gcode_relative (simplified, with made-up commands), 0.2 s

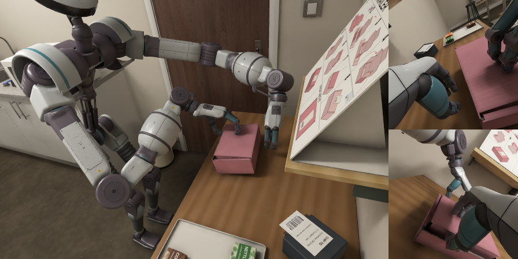R 624 84 936, 36 3 -93, 93 3 36, 55, tips 21 30 150, 30 105 155, 6 106 152. L 804 93 902, -8 -6 -100, -19 98 -5, 24, tips 21 -36 153, 30 -81 155, 6 -80 154. Base. Camera 937 -715 1576, -42 70 -58, 90 40 -16

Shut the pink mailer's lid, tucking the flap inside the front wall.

T1 G91 G1 X-0.4 Y0.0 Z-0.4 A0.0 B0.0 C0.0 S105.1
T1 M100 (thumb) 0.5 -8.4 -2.5
T1 M100 (index) -0.1 -1.0 -0.1
T1 M100 (middle) -0.6 -1.7 1.1
T2 G91 G1 X0.0 Y0.0 Z0.0 A0.0 B0.0 C0.0 S24.6
